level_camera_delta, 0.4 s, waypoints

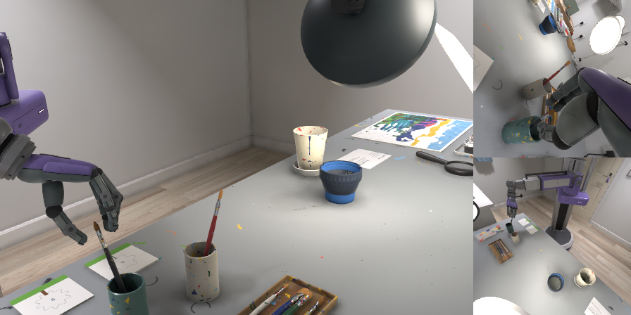R -222 307 578, 31 92 -22, 82 -14 55, 27, tips 15 27 122, 21 69 123, 4 69 123, -12 69 119, -28 70 108. Camera 463, -1 33 94, 100 4 0

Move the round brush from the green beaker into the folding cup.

R508523495501502499494t500501500i500498500m500496500r500499500l500497500
